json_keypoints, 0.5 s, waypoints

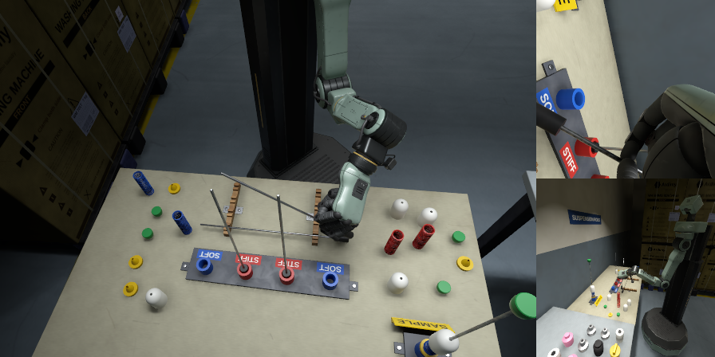R 461 -360 150, -40 -55 -73, 79 -62 4, 0, tips 23 49 127, 26 64 130, 8 54 76, -14 52 68. Base. Camera 712 -630 888, -48 28 -83, 60 79 -8
{"arm": {"points": [508.3, -294.0, 238.6, 452.7, -353.9, 150.1, 468.5, -366.2, 150.8], "thumb": [22.5, 48.5, 127.5], "index": [25.7, 64.2, 129.6], "middle": [8.3, 54.1, 75.9], "ring": [-13.5, 52.0, 67.8]}, "base": [0.0, 0.0, 0.000]}

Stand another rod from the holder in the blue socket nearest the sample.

{"arm": {"points": [569.3, -295.4, 229.5, 501.5, -380.3, 177.6, 518.1, -391.5, 177.9], "thumb": [25.1, 64.0, 117.5], "index": [28.7, 50.0, 119.5], "middle": [8.3, 53.7, 76.2], "ring": [-13.5, 52.1, 67.8]}, "base": [0.2, 0.0, 0.001]}
